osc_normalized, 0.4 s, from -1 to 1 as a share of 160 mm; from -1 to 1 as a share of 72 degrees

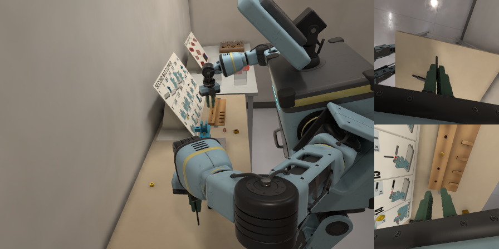R 393 -578 120, 0 1 -100, -90 -43 0, 19. L 367 270 220, 0 0 -100, 100 0 0, 5. Base. Camera 243 826 851, 18 -84 -52, -98 -15 -11

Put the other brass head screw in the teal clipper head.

[0.008, -0.392, -0.237, -0.003, 0.000, 0.055, 0.66, 0.000, 0.000, 0.000, 0.000, 0.000, 0.000, 0.99, 0.000, 0.000, 0.000]
